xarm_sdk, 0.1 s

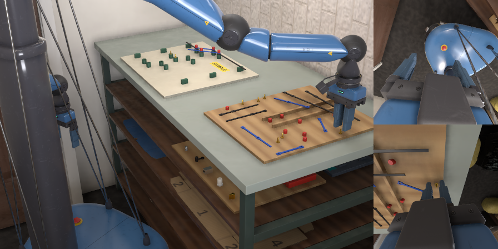R 401 -736 818, 0 0 -100, -27 -96 0, 21. L 150 216 581, 0 0 -100, 0 -100 0, 94. Base. Camera -876 -1206 1508, 69 56 -46, 62 -79 -4
right.set_servo_cartesian([401.4, -735.9, 817.8, -179.9, 0.2, -15.8])
right.set_gripper_position(186)
left.set_servo_cartesian([150.5, 215.7, 580.5, -180.0, 0.0, 0.0])
left.set_gripper_position(850)
base.move(0.0, 0.0, 0.0)

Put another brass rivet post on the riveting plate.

right.set_servo_cartesian([401.9, -735.9, 810.2, -179.9, 0.2, -15.8])
right.set_gripper_position(168)
base.move(-0.1, -0.1, 0.0)
